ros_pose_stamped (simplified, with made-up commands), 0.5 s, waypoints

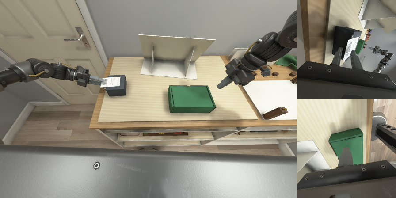R 467 -344 174, -1 24 -97, -100 -3 0, 0. L 543 310 92, 10 -88 -47, 5 -47 88, 27. Base. Head 2 57. Camera 119 2 580, 54 2 -84, 4 -100 0
right_pose: {position: {x: 0.4675, y: -0.3443, z: 0.1738}, orientation: {x: -0.712, y: 0.691, z: 0.087, w: 0.086}}
right_gripper: {position: 0.0000}
left_pose: {position: {x: 0.5431, y: 0.3104, z: 0.0920}, orientation: {x: 0.856, y: 0.047, z: 0.029, w: 0.513}}
left_gripper: {position: 0.0274}
base: {forward: 0.0000, left: 0.0000, turn_left: 0.000}
head: {pan: 0.036, tilt: 1.003}

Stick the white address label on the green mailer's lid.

right_pose: {position: {x: 0.4676, y: -0.3442, z: 0.1737}, orientation: {x: -0.712, y: 0.691, z: 0.088, w: 0.086}}
left_pose: {position: {x: 0.5445, y: 0.2989, z: 0.1073}, orientation: {x: 0.856, y: 0.048, z: 0.029, w: 0.513}}
